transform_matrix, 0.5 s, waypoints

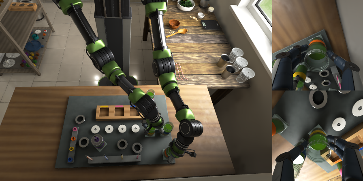R 636 228 951, 0 0 -100, -58 -82 0, 47, tips 0 -32 145, 12 32 146, -12 33 146. L 766 322 951, -1 0 -100, 87 -50 -1, 47, tips 0 32 145, 12 -32 146, -12 -33 146. Base. Camera 890 77 1808, -50 7 -86, 4 100 6
right matrix: 0.815 -0.579 0.000 0.636 -0.579 -0.815 0.001 0.228 0.000 -0.001 -1.000 0.951; gripper: 0.047; thumb: 0.000 -0.032 0.145; index: 0.012 0.032 0.146; middle: -0.012 0.033 0.146
left matrix: 0.499 0.867 -0.007 0.766 0.867 -0.499 0.003 0.322 -0.001 -0.008 -1.000 0.951; gripper: 0.047; thumb: 0.000 0.032 0.145; index: 0.012 -0.032 0.146; middle: -0.012 -0.033 0.146
base: 0.000 0.000 0.000

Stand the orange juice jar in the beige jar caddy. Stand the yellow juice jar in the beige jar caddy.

right matrix: 0.814 -0.580 0.000 0.613 -0.580 -0.814 0.001 0.176 -0.001 -0.001 -1.000 1.001; gripper: 0.032; thumb: 0.000 -0.006 0.137; index: 0.012 0.011 0.141; middle: -0.012 0.011 0.140
left matrix: 0.499 0.867 -0.005 0.734 0.867 -0.499 0.003 0.262 0.000 -0.006 -1.000 0.987; gripper: 0.032; thumb: 0.000 0.006 0.137; index: 0.012 -0.011 0.141; middle: -0.012 -0.011 0.140
